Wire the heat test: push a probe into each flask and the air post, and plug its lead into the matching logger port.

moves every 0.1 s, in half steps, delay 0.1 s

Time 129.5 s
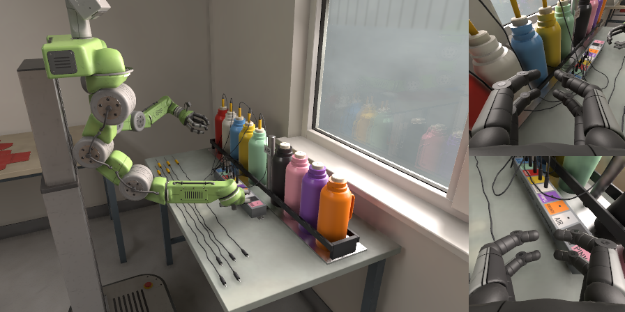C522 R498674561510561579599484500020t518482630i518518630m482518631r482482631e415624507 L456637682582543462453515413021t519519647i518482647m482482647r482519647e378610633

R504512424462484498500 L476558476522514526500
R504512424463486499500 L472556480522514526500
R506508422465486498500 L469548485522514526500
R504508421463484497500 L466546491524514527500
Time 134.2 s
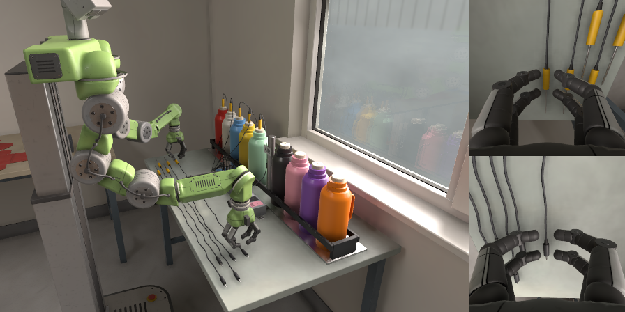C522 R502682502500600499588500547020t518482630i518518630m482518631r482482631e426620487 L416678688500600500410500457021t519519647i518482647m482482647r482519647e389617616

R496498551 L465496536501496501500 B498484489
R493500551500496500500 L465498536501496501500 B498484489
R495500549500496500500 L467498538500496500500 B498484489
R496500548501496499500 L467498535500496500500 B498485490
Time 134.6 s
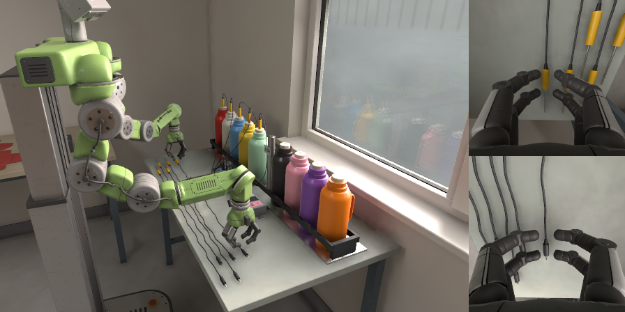C522 R502682502500600500588500547020t518482630i518518630m482518631r482482631e427620481 L415678688500600500410500457021t519519647i518482647m482482647r482519647e392615615

R496500545503496500500 L470496532501494499500 B498485490
R496500542501496501500 L471498531 B498486491
R496498540500496500500 L471498528501496501500 B498487491
R494498537500496500500 L475496526501496501500 B498488492
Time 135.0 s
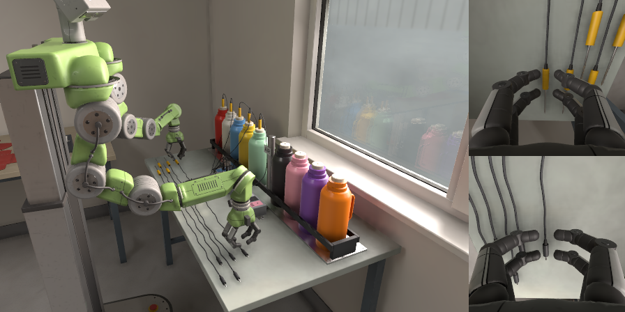C522 R502682502500600500588500547020t518482630i518518630m482518631r482482631e429619476 L415678688500600499410500457021t519519647i518482647m482482647r482519647e394612614

R497498534501496499500 L477498525 B498489492
R497498531 L478498524501498499500 B499490493
R497500525501498501500 L481498518 B499491494
R498500521501498501500 L484498515500498500500 B499492495
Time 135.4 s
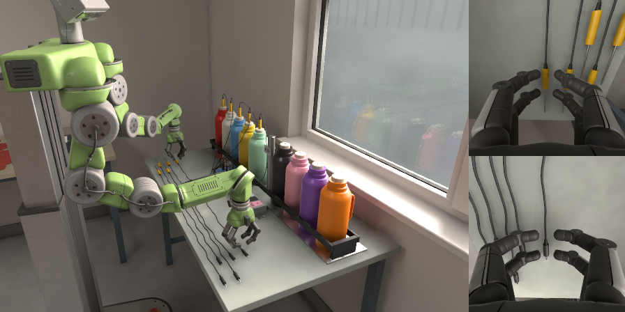C522 R502682502500600500588500547020t518482630i518518630m482518631r482482631e430618472 L415678688500600500410500457021t519519647i518482647m482482647r482519647e396610614

R498498518500498500500 L486496511501498501500 B499494496
R497498514 L489496508 B500495497
R497498508501498499500 L491498506500498500500
R499500504 L496498504 B500498499
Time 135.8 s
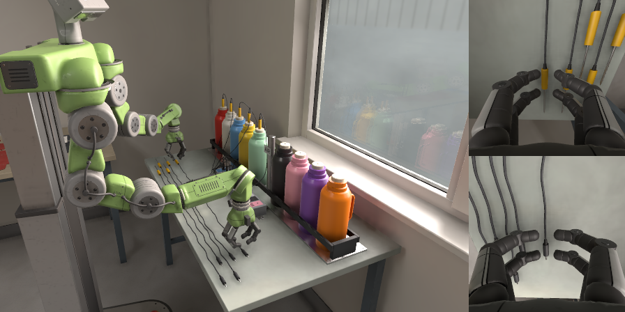C522 R502682502500600500588500547020t518482630i518518630m482518631r482482631e432618470 L415678688499600500410499457021t519519647i518482647m482482647r482519647e397608613

R499500501
hold
hold
hold
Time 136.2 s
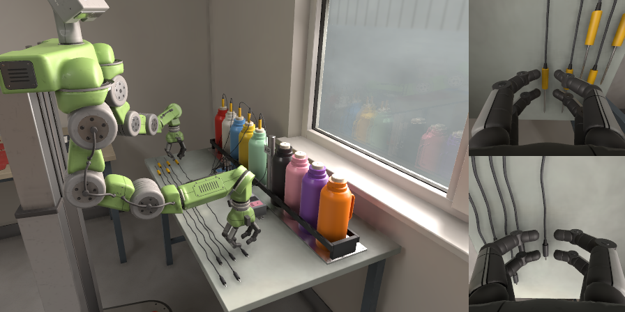C522 R502682502500600500588500547020t518482630i518518630m482518631r482482631e431618469 L415678688499600500410499457021t519519647i518482647m482482647r482519647e397607613

R499512493 L503510494
R499524490500502500500 L506522492501502499500
R499526490 L504524493
R500522494 L501522496
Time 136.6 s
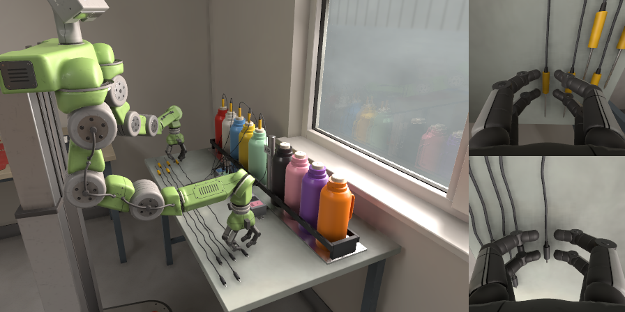C522 R502686501500600500588500547020t518482630i518518630m482518631r482482631e431619469 L416682687500600500409500458021t519519647i518482647m482482647r482519647e398608613

R499520496 L500518497
R500516497 L500516497
R499510499 L500508497
hold
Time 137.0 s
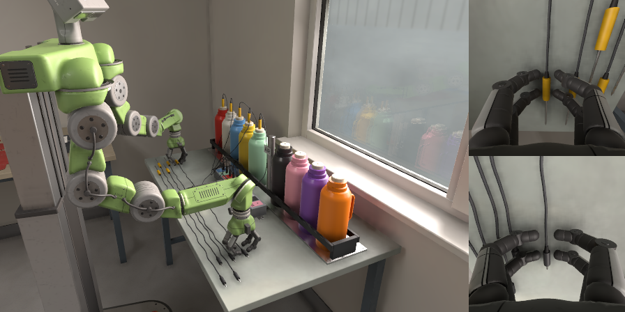C522 R502690501500600500588500547020t518482630i518518630m482518631r482482631e432620469 L416686687500600500409500458021t519519647i518482647m482482647r482519647e398609613

R499502499
Lt499500500
hold
Rt500502500i500498500m500497500r500503500 Lt500497500i500502500m500503500r500497500
Rt500504500i500495500m500495500r500505500 Lt500495500i500505500m500505500r500495500
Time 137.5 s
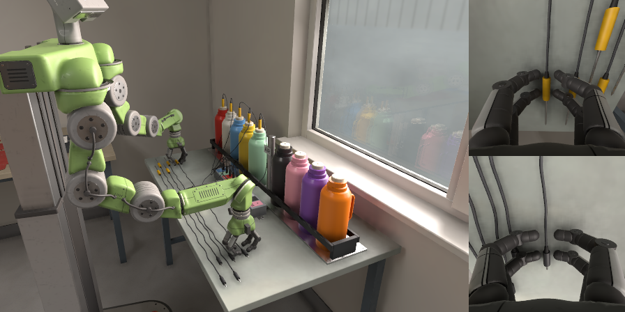C522 R502690501500600500588500547020t518482630i518518630m482518630r482482630e432620469 L416686687500600500409500458020t518518647i518482646m482482647r482519646e398609613

Lt500495500
Rt500504500i500495500m500495500r500505500 Lt500495500i500505500m500505500r500495500
Ri500496500m500495500r500504500 Lt500495500i500505500m500505500r500495500
Rt500503500i500496500m500498500r500500501 Lt500495500i500505500m500501500r500499500
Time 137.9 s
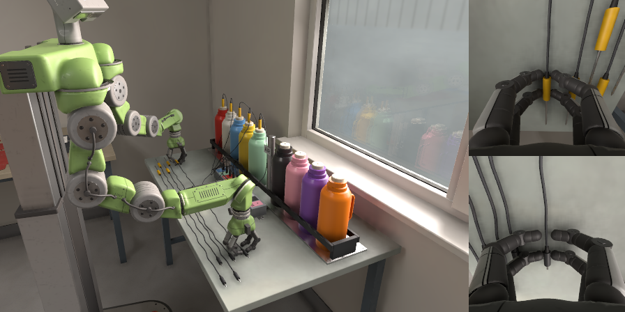C522 R502690501500600500588500547011t518486630i518513630m482513630r482487630e432620469 L416686687500600500409500458011t518513647i518487647m482486647r482514647e398609613

Rt500503500i500496500m500501500 Lt500495500i500505500
Rt500504500i500496500r500499500 Lt500499500i500502500
Rt500504500i500496500 Lt500497498i500505498m500507498r500493498
Rt500504500i500496500 Lt500493496i500510495m500513495r500488495
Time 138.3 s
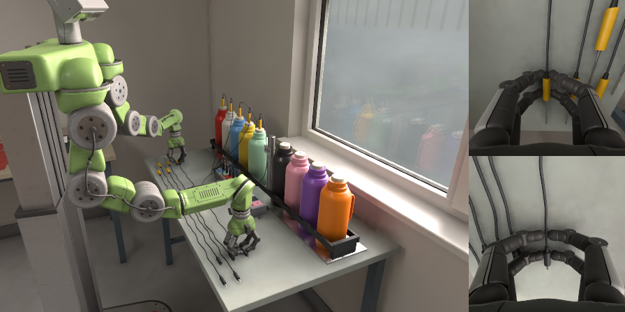C522 R502690501500600500588500547002t518490630i518509630m482513630r482487630e432620469 L416685687500600500409500458004t518509647i518490647m482486647r482514647e398609613

Ri500495500
Rt500504500i500495500 Lr500489496
Rt500500499i500499500m500499500r500501500
Rt500508494i500487491m500486493r500514493
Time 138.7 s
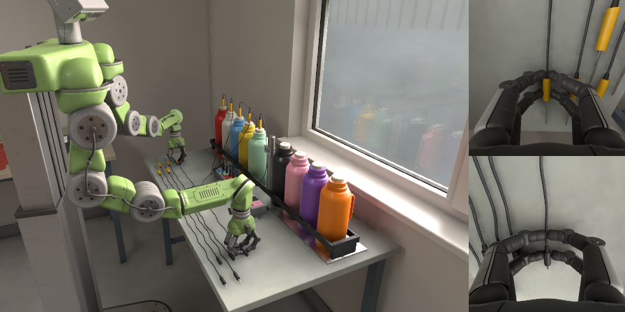C522 R502690501500600501588499547000t518492631i518507631m482513630r482486630e432620469 L416686687500600500409500458002t518509646i518491646m482488646r482513646e398610613

Rt500516487i500475480m500475483r500525483
Rt500522482i500469471m500470474r500531474
Ri500470472m500471475
Rt500519484i500472474m500471476r500529476
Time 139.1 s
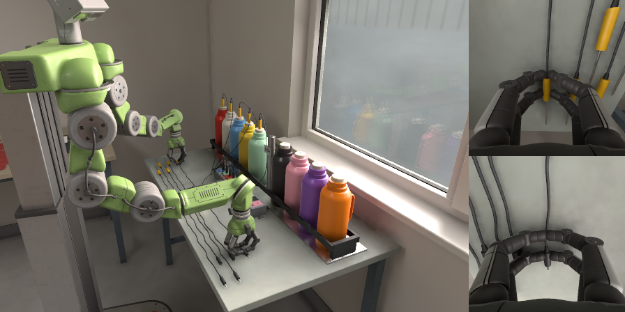C522 R502690501500600500588500547000t518495629i518504629m482510629r482490629e432620469 L416686687500600500409500458002t518509646i518491646m482488646r482513646e398610613

Rt500519485m500470476
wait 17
R499496499 L497496497
R499478499 L497478497
R500456500503502500500 L501456496499500499500
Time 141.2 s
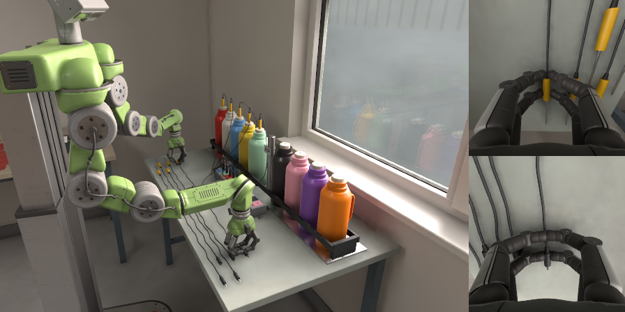C522 R502689501500600500588500547000t518495629i518504629m482510629r482490629e431620469 L416685687500600500409500458002t518509646i518491646m482488646r482513647e398610613

R506446506514508497500 L516440476494498494500
R511448512526516495500 L532434452489496491500
R515458516530520493500 L546446433485496487500
R517470517531520495500 L557464423480494486500
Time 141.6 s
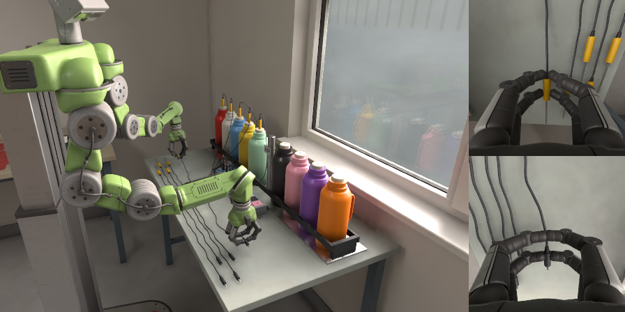C522 R504679503504599513592492539000t518495629i518504629m482510629r482490629e430618467 L421673681505600496410502456002t518509646i518491646m482488646r482513647e398608610

R518474519533520494500 L559474418479494484500
R515478519533522494500 L561476419479494484500
R515480519534522492500 L559476418479494484500
R515480516534520492500 L559474418478494483500
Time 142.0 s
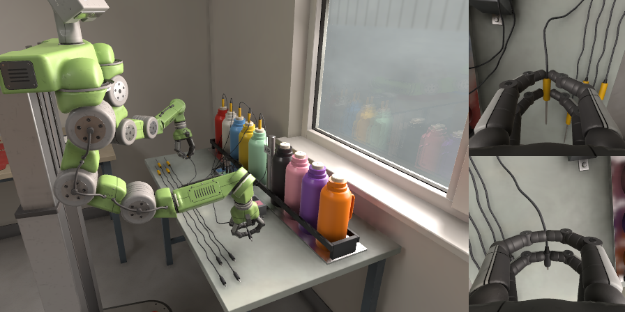C522 R508673508511593535596481520000t518495629i518504629m482510629r482490629e427618465 L435667664516597483413506451002t518509646i518491646m482488646r482513647e399607602

R517478512533520494500 L558474416478494483500
R518478507533520494500 L559474418478494483500
R521476502534522492500 L559476418478494483500e503498469
R523476495534522492500 L559476418479494484500e502504468
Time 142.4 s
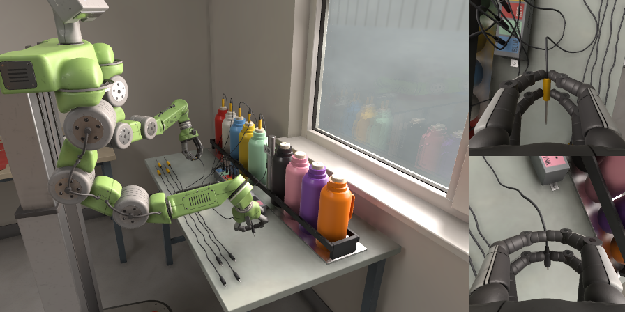C522 R512668512522581554596473500000t518495629i518504629m482510629r482490629e423620462 L448662646529591470416509446002t518509646i518491646m482488646r482513647e400605595

R527474488533520494500 L561474416479494484500e501502466
R529474481533520494500e496504496 L561472416478494483500e501496466
R530470471533522491500e489516491 L561472419478494483500
R533470462533522491500 L561468422478492483500
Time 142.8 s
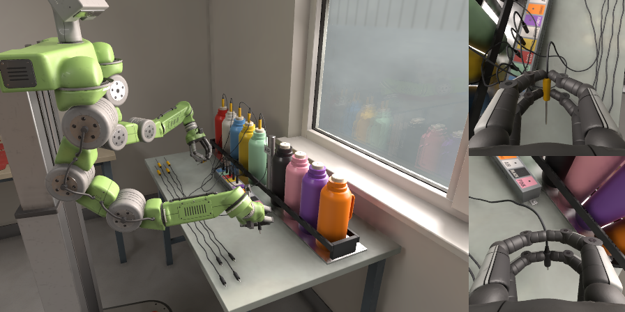C522 R519662509536565567593472478000t518495629i518504629m482510629r482490629e420621460 L462656629541582459420510441002t518509646i518491646m482488646r482513647e400605587

R539466451533520494500 L559462423478492483500
R545462440533520494500 L559454426479494481500
R547464430533522494500 L561450430479494481500
R549462425531522492500e507502493 L561444433476494481500e502508479
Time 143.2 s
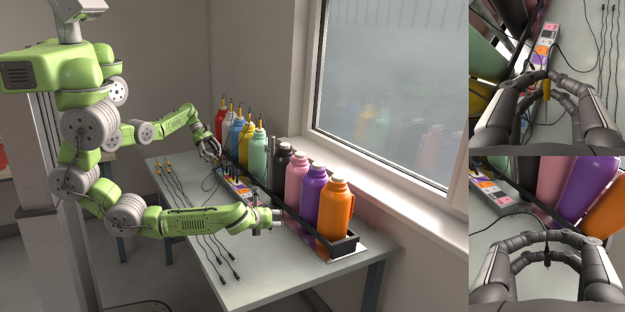C522 R529654498549546574587475457000t518495629i518504629m482510629r482490629e420624458 L475648613552569450424511436002t518509646i518491646m482488646r482513647e400605580

R550460422531522492500e523500483 L558440439476494481500e502508482
R551458423533520494500e516498490 L555438442478494483500e503504483
R551458423534520492500 L556432446479492481500
R549462425533522494500 L555432447479492481500
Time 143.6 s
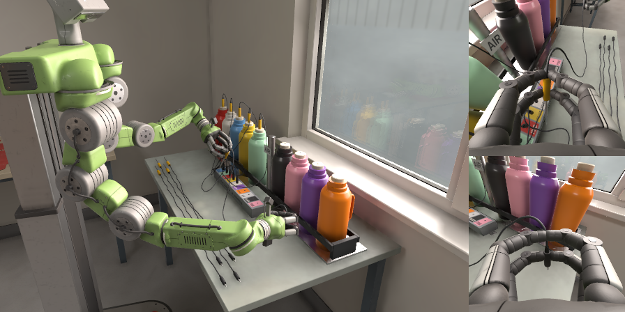C522 R540645482563525574578484439000t518495629i518504629m482510629r482490629e425624454 L488634600563553443429510430002t518509646i518491646m482488646r482513647e400606576

R549460425531522492500 L555430447479494481500
R547462427531520492500 L553432446479494484500
R538468441526518495500 L553432449478494483500
R528478459517514497500 L553432449479494481500
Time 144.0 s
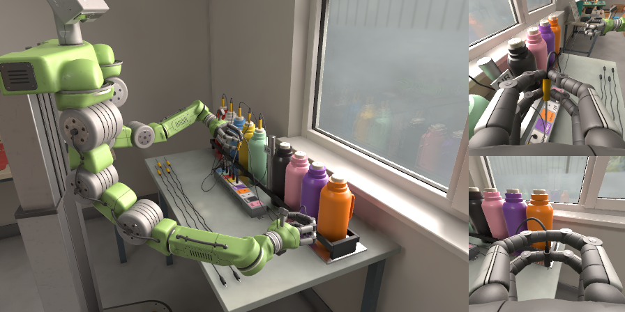C522 R552637466574505567567497426000t518495629i518504629m482510629r482490629e432624450 L501619588571536440434507425002t518509646i518491646m482488646r482513647e401605573

R513488479509508497500 L553432449481492483500
L552432447481492483500
L552434444481492483500
L553438440481492483500
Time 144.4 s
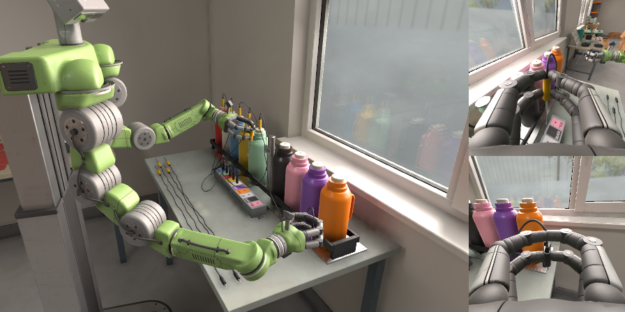C522 R555634462577500564564500423000t518495629i518504629m482510629r482490629e434624448 L514604577578518440438504421002t518509646i518491646m482488646r482513647e403605570

L554444434483490486500
L552450430486488486500
L548460420489486488500
L545472415493486493500
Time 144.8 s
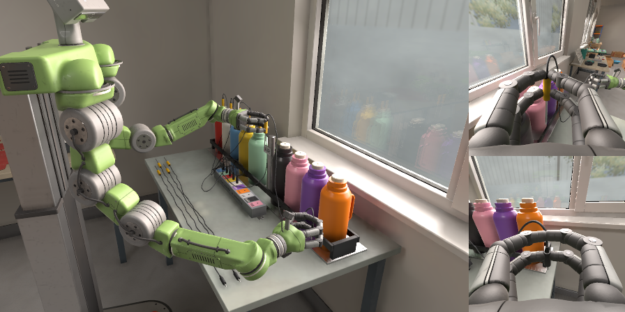C522 R555635462577500564564500423000t518495629i518504629m482510629r482490629e434624448 L526592563583503445445501417002t518509646i518491646m482488646r482513647e405606566

Re501498499 L547482413497484497500e509510472
L551490417499484499500
L561494428501484499500
L570498440501486499500
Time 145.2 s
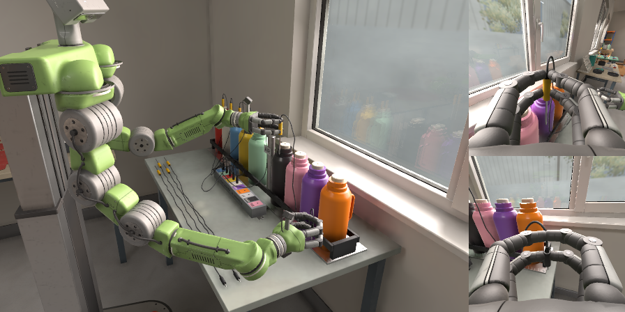C522 R555634462577500563563500423000t518495629i518504629m482510629r482490629e434624448 L538588545589499454454500411002t518509646i518491646m482488646r482513647e408607560

L576500455500488500500
L577500465501490501500
L577498470503492500500
L577498473501492499500
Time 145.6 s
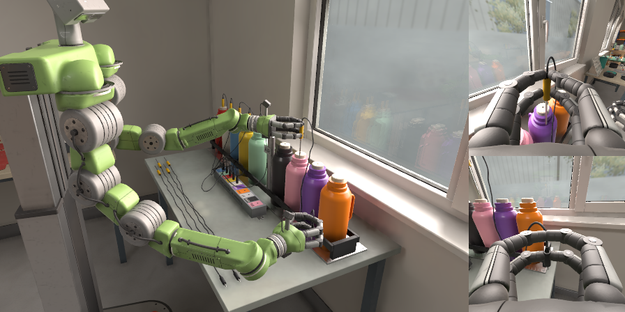C522 R555635462577500563563500423000t518495629i518504629m482510629r482490629e434624448 L555588535592500461461500408002t518509646i518491646m482488646r482513647e419604556

L565500479501492501500
L550500485501494501500
L526498495
R496496501
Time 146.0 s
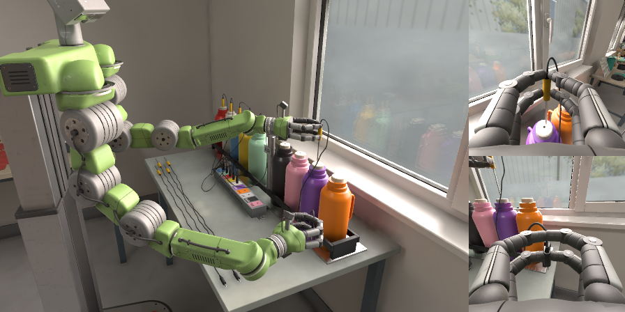C522 R555635462577500563563500423000t518495629i518504629m482510629r482490629e434624448 L568588531594500465465500406002t518509646i518491646m482488646r482513647e432599554

hold
hold
hold
L499500501
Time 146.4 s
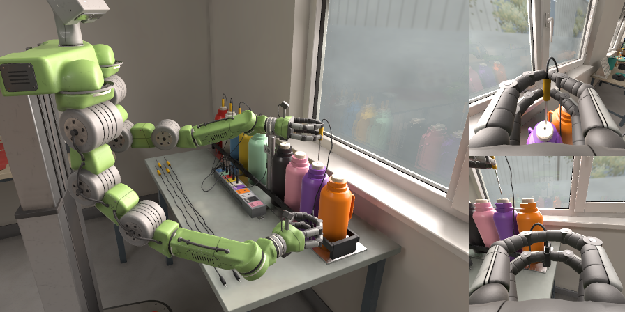C522 R554634462577500564564500423000t518495629i518504629m482510629r482490629e434624448 L568588531594500465465501406002t518509646i518491646m482488646r482513647e433598554

hold
R499498504
hold
hold
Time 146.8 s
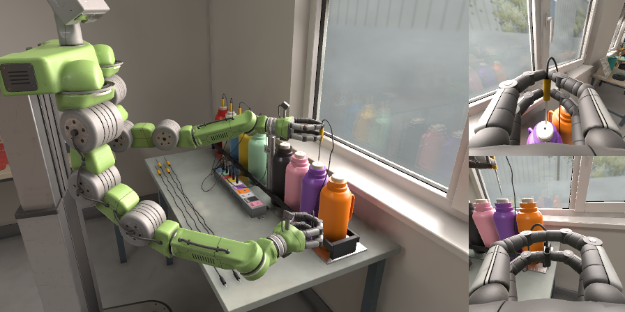C522 R555634462577500564564500423000t518495629i518504629m482510629r482490629e434624448 L569588531594500465465501406002t518509646i518491646m482488646r482513647e433599554

hold
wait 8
L496498504
hold
hold
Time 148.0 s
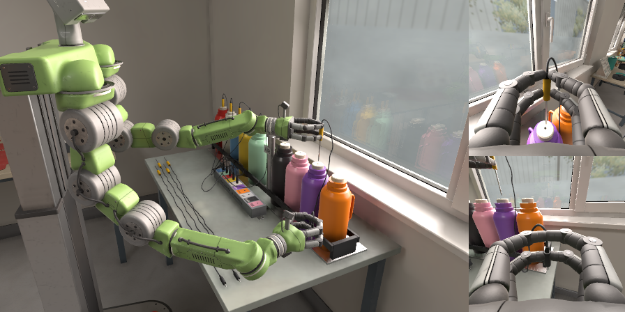C522 R555634462577500564564500423000t518495629i518504629m482510629r482490629e434624449 L568588531594500465465501406002t518509646i518491646m482488646r482513647e433599554

hold
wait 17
Re504488499 L496500501
L496506501
L497512503
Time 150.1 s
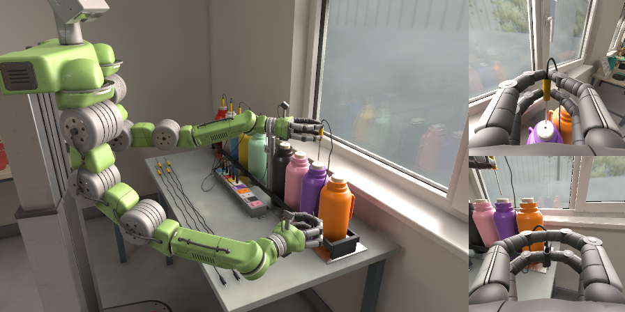C522 R555634462577500564564500423000t518495629i518504629m482510629r482490629e434623449 L568588531594500465465501406002t518509646i518491646m482488646r482513647e433598554

L497516503
L497510503
L497510503
L496510501
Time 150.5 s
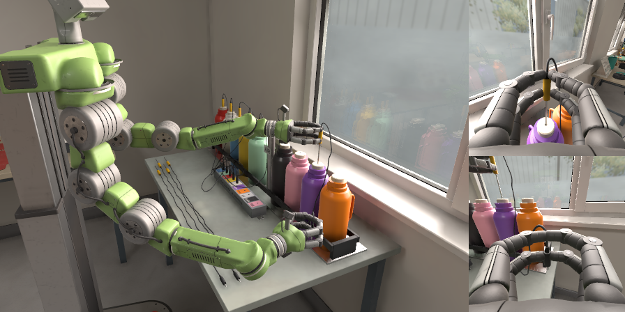C522 R555634462577500564564500423000t518495629i518504629m482510629r482490629e434622448 L568592531594500465465501406002t518509646i518491646m482488646r482513647e433600554

hold
hold
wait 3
Ri500471473
hold
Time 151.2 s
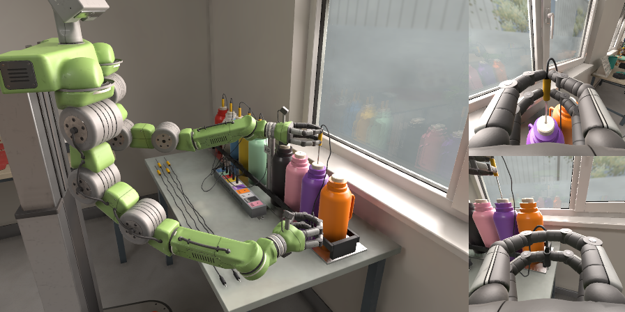C522 R555634462577500564564500423000t518495629i518504629m482510629r482490629e434622448 L568593531594500465465501406002t518509646i518491646m482488647r482513647e432601554

hold
L499500501
L499514501t500489496i500515493m500517493r500483493
L499530501t500484492i500522488m500525488r500476488
L499542501i500523488r500475488
L499546501t500484492m500525487
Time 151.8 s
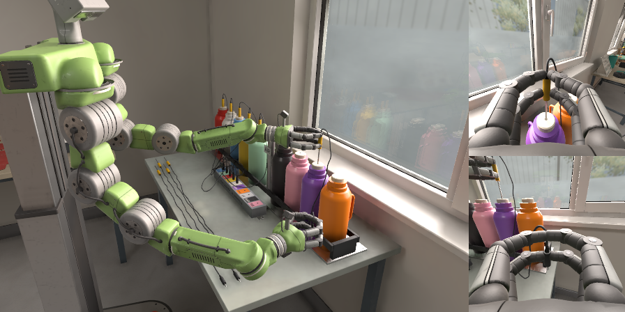C522 R555634462577500564564500423000t518495629i518504629m482510629r482490629e434622448 L569597531594500465465501406000t518508646i518492646m482488646r482512646e433603554

L497548500
L497558500
L500558500
L501554501
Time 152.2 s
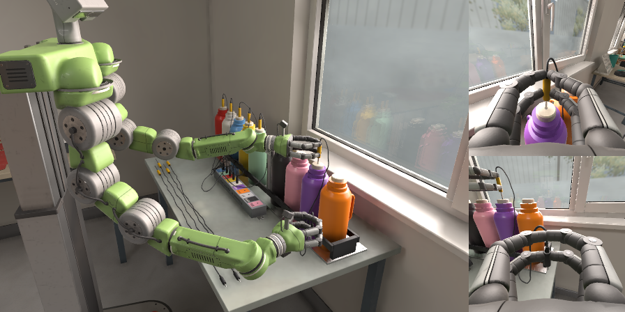C522 R554634462577500564564500423000t518495629i518504629m482510629r482490629e434622448 L568606531594499465465501406000t519507646i518492646m482488646r482512646e433608554

L500548500
L500540500
L500530500
hold
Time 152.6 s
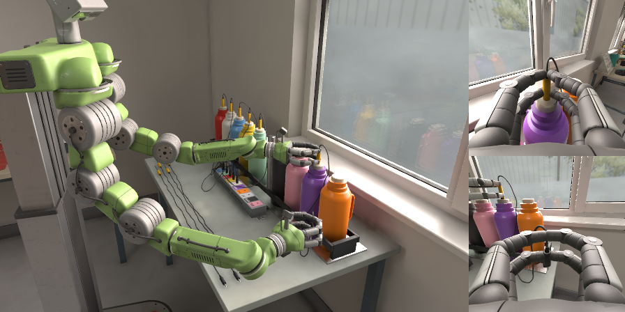C522 R554634462577500564564500423000t518495629i518504629m482510629r482490629e434622448 L568611532594498465465501406000t519507646i518492646m482488646r482512646e433612554

hold
hold
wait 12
L500518500t500486493i500521489m500523489r500477489
L500508500t500489494i500517491m500520491r500481491
